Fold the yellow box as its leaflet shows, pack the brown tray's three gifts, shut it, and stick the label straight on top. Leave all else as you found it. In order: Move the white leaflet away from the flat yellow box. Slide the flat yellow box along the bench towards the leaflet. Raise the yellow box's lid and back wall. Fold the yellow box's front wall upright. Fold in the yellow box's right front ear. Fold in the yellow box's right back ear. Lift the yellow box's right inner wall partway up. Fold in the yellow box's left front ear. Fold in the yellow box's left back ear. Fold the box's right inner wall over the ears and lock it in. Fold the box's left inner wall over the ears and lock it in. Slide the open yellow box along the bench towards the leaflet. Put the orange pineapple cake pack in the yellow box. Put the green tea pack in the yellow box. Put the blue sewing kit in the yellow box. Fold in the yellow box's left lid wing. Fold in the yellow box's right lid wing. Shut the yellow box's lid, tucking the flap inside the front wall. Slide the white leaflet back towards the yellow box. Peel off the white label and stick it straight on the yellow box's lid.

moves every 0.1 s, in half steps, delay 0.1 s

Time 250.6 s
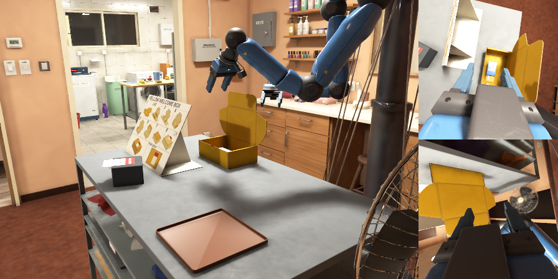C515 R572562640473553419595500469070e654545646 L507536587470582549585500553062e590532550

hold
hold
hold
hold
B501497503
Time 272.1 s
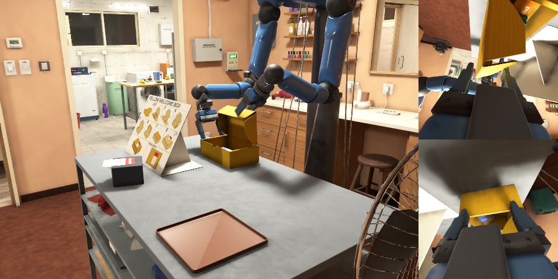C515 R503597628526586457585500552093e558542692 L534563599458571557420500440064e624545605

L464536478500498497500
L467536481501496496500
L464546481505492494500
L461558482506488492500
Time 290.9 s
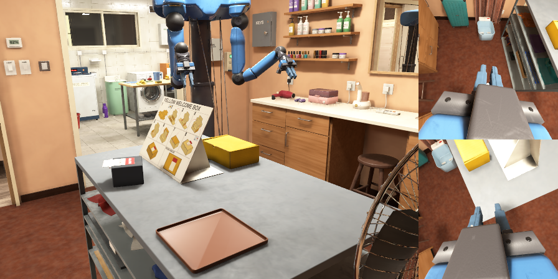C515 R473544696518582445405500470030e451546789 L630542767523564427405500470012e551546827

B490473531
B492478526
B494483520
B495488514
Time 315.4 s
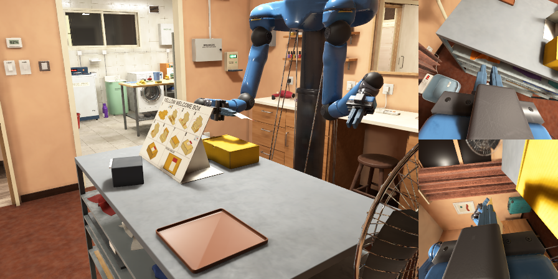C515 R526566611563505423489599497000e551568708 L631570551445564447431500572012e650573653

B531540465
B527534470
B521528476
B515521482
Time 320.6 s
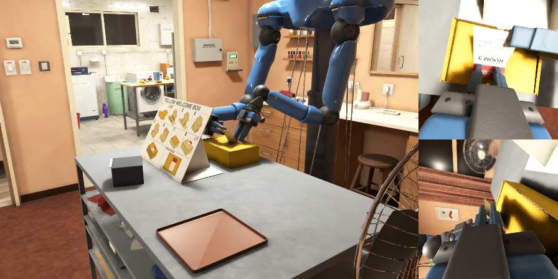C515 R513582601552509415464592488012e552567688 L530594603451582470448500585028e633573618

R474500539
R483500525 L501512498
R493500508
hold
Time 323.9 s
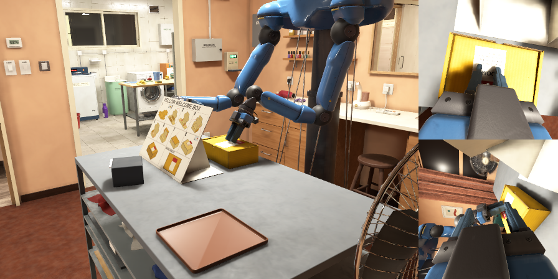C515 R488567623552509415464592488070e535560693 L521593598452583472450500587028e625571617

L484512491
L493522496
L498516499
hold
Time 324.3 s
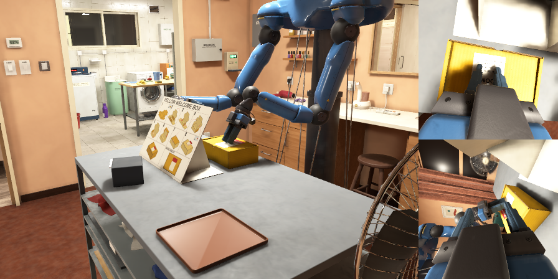C515 R488567623552509415464592487070e535560693 L517594596451583472450500587028e622570616

L501500498
L495488496
L484486491
L479494487
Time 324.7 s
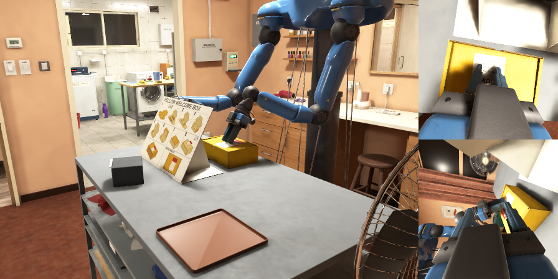C515 R488567623552509415464592488070e535560693 L516593596452583472450500587028e619570616

L487510491
L494522498
L498518499
L500510500
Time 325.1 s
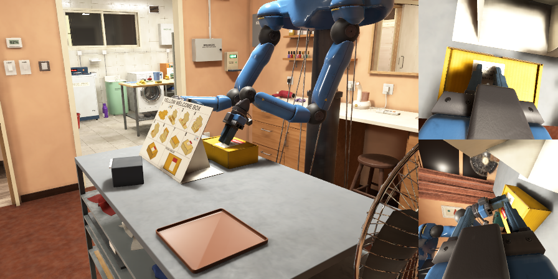C515 R488567623552509415464592487070e535560693 L513594594452583472450500587028e618569616

L498498499
L495486496
L484484491
L478494489
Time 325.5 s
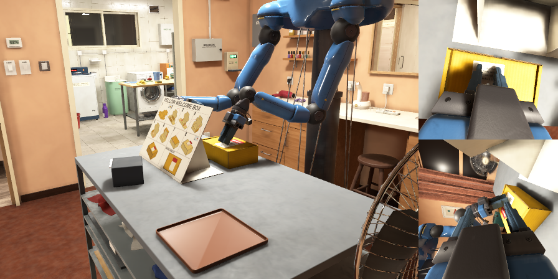C515 R488567623552509415464592488070e535560693 L513593593452583472450500587028e617569615

L485512492
L494522495
L498518499
L501508498
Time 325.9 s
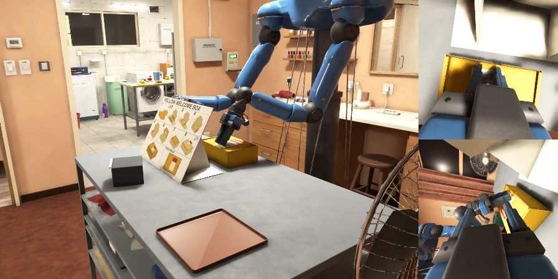C515 R488567623552509415464592487070e535560693 L509594592452583472450500587028e614568615

L501492498
L501476498
L500476500
L502490501
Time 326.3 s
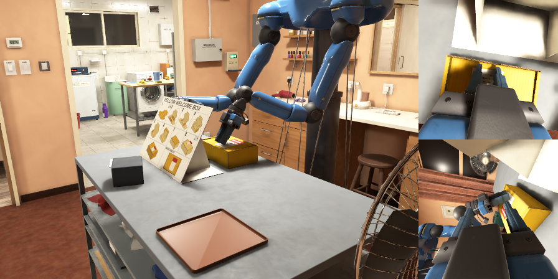C515 R488567623552509415464592488070e535560693 L509592591452583472450500587028e614568615

hold
hold
hold
hold
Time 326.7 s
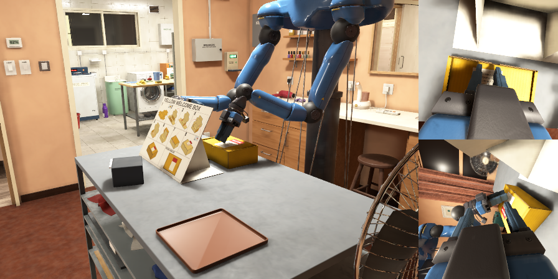C515 R488567623552509415464592487070e535560693 L510591592452583472450500587028e613568615

L498500499
hold
hold
hold
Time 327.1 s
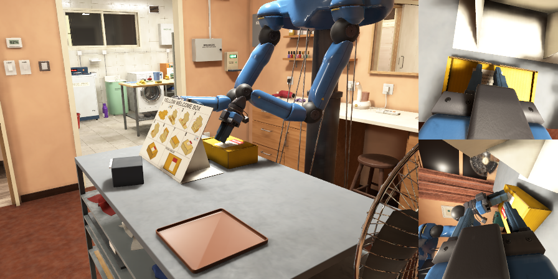C515 R488567623552509415464592487070e535560693 L509591591452583472450500587028e613568615

L513480479
L527460454500500500540
L537456437500500500540
L545458425500500500540
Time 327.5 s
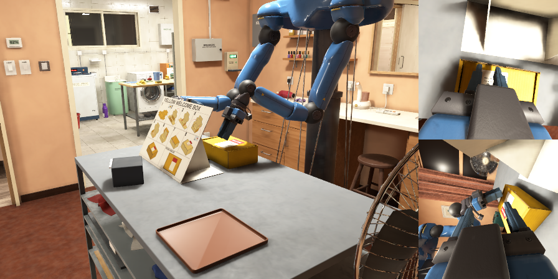C515 R488567623552509415464592487070e535560693 L514584583452583472450500587028e615568612

L546458420500500500540
L546460420500500500540
L546460420500498500528
L543462426
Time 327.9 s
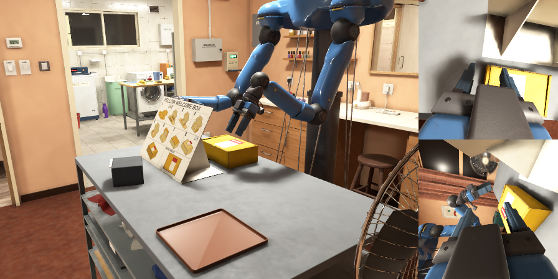C515 R488567623552509415464592487070e535560693 L524576567452583473450500587064e616568608

L527476454
hold
L501500498498500499500
L499500502
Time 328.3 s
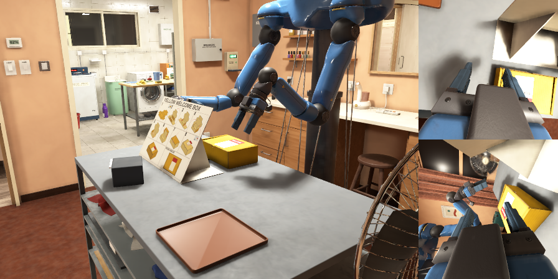C515 R488567623552509415464592488070e535560693 L528572559452583472450500586070e617568604

hold
hold
hold
hold
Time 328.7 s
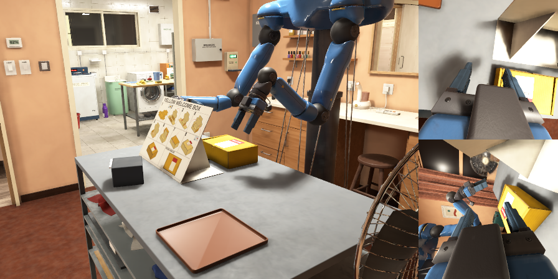C515 R488567623552509415464592487070e535560693 L528572559452583472450500586070e616568604

hold
hold
hold
hold
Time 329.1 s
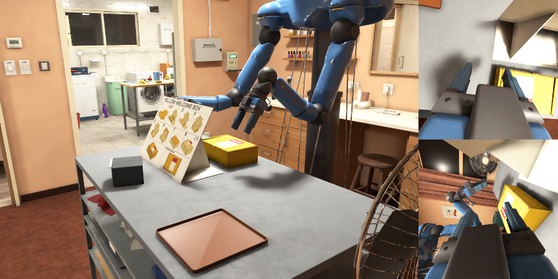C515 R488567623552509415464592487070e535560693 L528572559452583472450500586070e616568604

hold
hold
hold
hold
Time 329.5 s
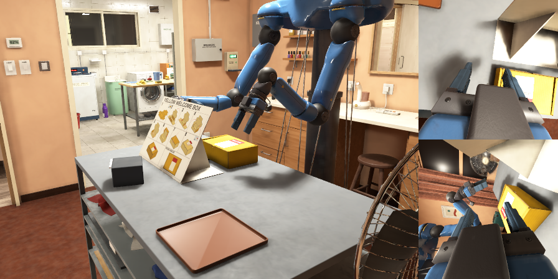C515 R488567623552509415464592487070e535560693 L528572559452583472450500586070e616568604

done
